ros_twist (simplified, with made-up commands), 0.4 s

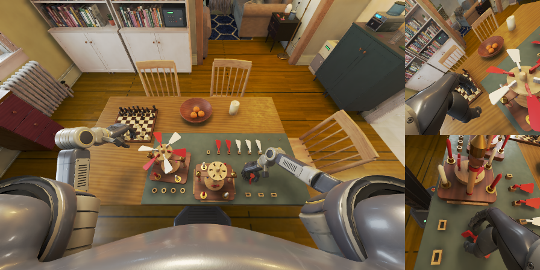R 303 -288 51, -42 -20 -88, 36 85 -37, 34, tips 15 22 124, 24 71 125, 6 71 125, -10 40 66, -21 39 59. L 414 340 318, 0 0 -100, -98 18 0, 36, tips 15 -21 125, 24 -72 126, 6 -72 125, -10 -40 66, -21 -39 60. Base. Head 0 58. Camera 102 0 872, 53 0 -85, 0 -100 0

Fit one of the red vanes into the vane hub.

right_twist: {linear: {x: 0.001, y: 0.000, z: 0.000}, angular: {x: -0.08, y: 0.11, z: -0.07}}
right_gripper: {position: 0.036}
right_thumb: {thumb_x: 0.000, thumb_y: -0.009, thumb_z: 0.002}
right_index: {index_x: 0.000, index_y: 0.008, index_z: -0.001}
right_middle: {middle_x: 0.000, middle_y: 0.008, middle_z: 0.002}
right_ring: {ring_x: 0.000, ring_y: 0.000, ring_z: 0.005}
right_little: {little_x: 0.001, little_y: -0.001, little_z: 0.002}
left_twist: {linear: {x: 0.001, y: 0.001, z: 0.000}, angular: {x: 0.00, y: 0.00, z: 0.00}}
left_gripper: {position: 0.036}
left_thumb: {thumb_x: 0.000, thumb_y: 0.000, thumb_z: 0.000}
left_index: {index_x: 0.000, index_y: 0.000, index_z: 0.000}
left_middle: {middle_x: 0.000, middle_y: 0.000, middle_z: 0.000}
left_ring: {ring_x: 0.000, ring_y: 0.000, ring_z: 0.000}
left_little: {little_x: 0.000, little_y: 0.000, little_z: 0.000}
cmd_vel: {linear: {x: 0.000, y: 0.000}, angular: {z: 0.000}}
head: {pan: 0.00, tilt: 0.00}
